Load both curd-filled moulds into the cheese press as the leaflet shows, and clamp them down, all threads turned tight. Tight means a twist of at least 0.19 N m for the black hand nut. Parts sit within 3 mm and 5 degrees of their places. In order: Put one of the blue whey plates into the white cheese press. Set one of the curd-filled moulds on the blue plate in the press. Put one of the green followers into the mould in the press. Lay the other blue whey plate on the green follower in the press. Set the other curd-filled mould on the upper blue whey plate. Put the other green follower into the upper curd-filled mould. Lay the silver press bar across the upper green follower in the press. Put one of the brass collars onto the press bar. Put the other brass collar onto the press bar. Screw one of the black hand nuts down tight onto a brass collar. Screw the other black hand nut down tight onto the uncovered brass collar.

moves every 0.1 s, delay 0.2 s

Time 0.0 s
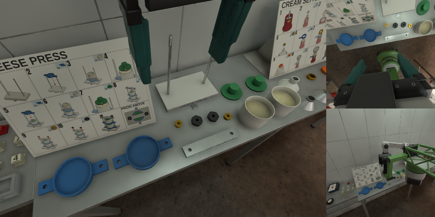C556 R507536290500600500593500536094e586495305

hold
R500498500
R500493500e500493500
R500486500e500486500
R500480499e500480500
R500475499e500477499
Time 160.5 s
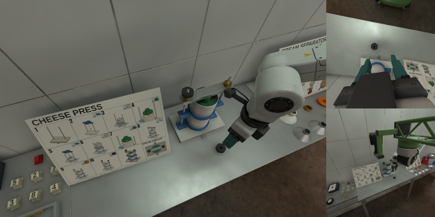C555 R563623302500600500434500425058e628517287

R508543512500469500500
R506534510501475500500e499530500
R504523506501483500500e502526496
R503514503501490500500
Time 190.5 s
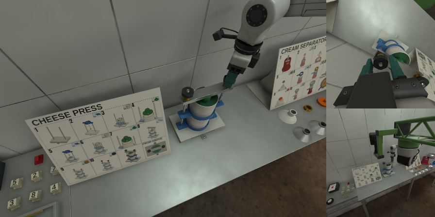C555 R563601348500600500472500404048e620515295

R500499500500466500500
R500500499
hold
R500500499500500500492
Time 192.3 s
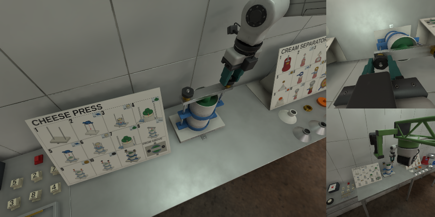C555 R563601348501600500402501481040e619512295

R500500499500556501500
R500500499500556500500
R500500499500556500500
R500500499500556501500
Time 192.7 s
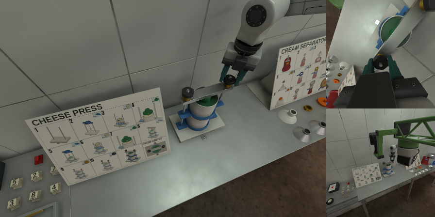C555 R563601348501600500418500557040e617509296

R500500499500554501500
R500500499500545500500
R500500499500536500500e499497500
R500500499500532500500
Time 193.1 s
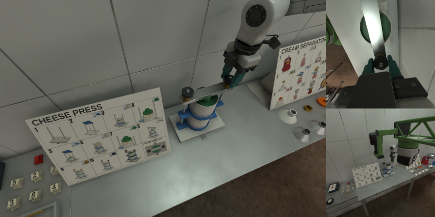C555 R563601348500600500478500598040e616505296

R500500499500531500500
R500500499500531500500
R500500499500529500500
R500500499500520500504
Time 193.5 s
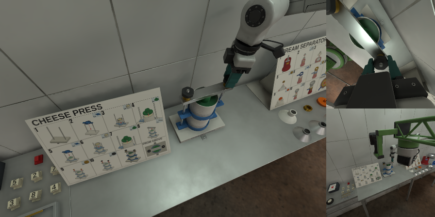C555 R563601348500600500522500597040e615504297

hold
hold
hold
hold
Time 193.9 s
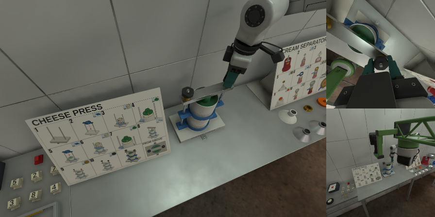C555 R563601349500600500538500593040e614503297

hold
R501499498500502500513
hold
hold
hold
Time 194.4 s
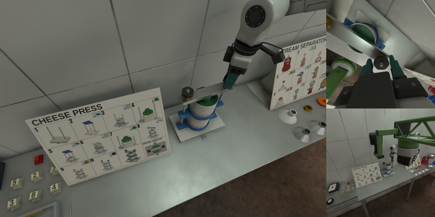C555 R563601348500600500539500592053e614503296

R500488500
R501477499499500500517
R503473494
R505476486
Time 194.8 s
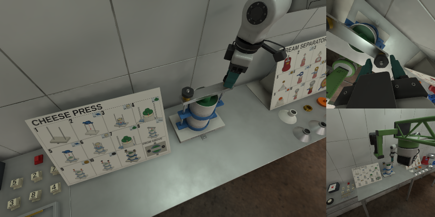C555 R563596348500600500539500592062e615500295

R509479473e520486477
R513481462e527489470
R515485461e527494470
R512488467e524500474
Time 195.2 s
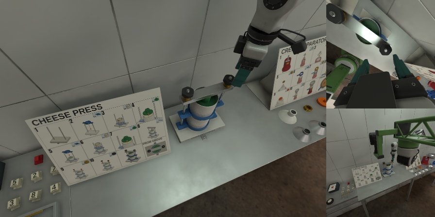C555 R567587338500600500539500592070e622494287

R508492478e517503482
R505495486e509498488
R502497493
hold
